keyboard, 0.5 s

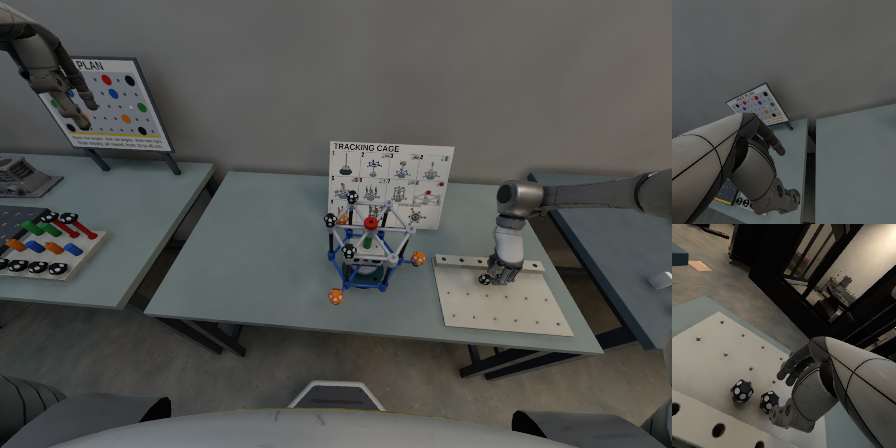R 474 629 342, 0 100 -1, -18 -1 -98, 39, tips 14 24 134, 26 78 135, 6 79 135, -11 43 72. L -403 173 383, 0 100 0, 47 0 -89, 35, tips 13 -16 134, 16 -87 136, 7 -47 80, -11 -43 71. Base. Camera 1485, 0 77 64, 100 0 0

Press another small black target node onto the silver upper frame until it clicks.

R> a1 f34 s1 x1
